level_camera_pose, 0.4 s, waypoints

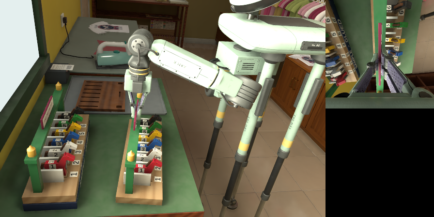R -42 486 786, 0 100 0, 100 0 1, 5. Base. Camera 1524, 5 50 86, 99 -10 0
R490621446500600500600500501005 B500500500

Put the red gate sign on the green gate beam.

R490626447500600500600500501000
